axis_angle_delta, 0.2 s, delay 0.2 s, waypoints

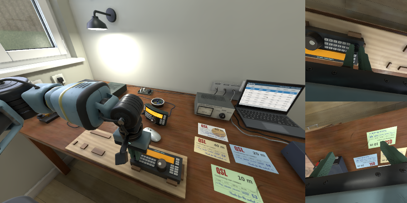R 412 -317 193, 0 0 -100, 0 100 0, 110. L 424 156 66, 0 0 -100, 1 100 0, 11. Base. Camera 241 28 437, 80 26 -53, 31 -95 0

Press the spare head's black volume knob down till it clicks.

right position: 0.0 0.0 0.0
left position: 0.0 0.0 0.1; rotation: -0.20 -0.94 0.28 0.7; gripper: 1.6
base: 0.0 0.0 0.0
